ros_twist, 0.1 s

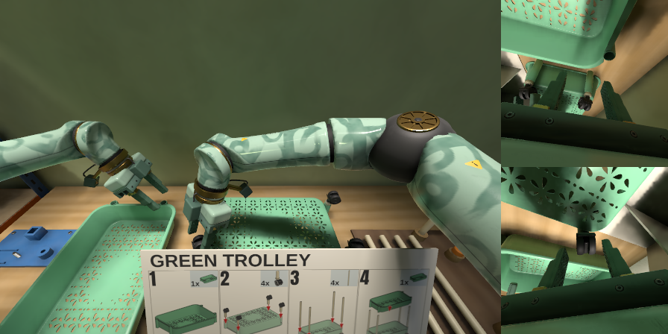R 426 121 920, -23 29 -93, -77 -63 -1, 52. L 543 256 931, 0 -47 -88, 100 1 -1, 53. Base. Head 0 38. Camera 180 1 1321, 79 0 -61, 0 -100 0

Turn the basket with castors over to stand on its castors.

right_twist: {linear: {x: 0.051, y: -0.120, z: 0.176}, angular: {x: 0.17, y: 0.07, z: -0.19}}
right_gripper: {position: 0.052}
left_twist: {linear: {x: 0.008, y: -0.042, z: -0.022}, angular: {x: 0.00, y: 0.00, z: 0.00}}
left_gripper: {position: 0.053}
cmd_vel: {linear: {x: 0.000, y: 0.000}, angular: {z: 0.00}}
head: {pan: 0.00, tilt: 0.00}
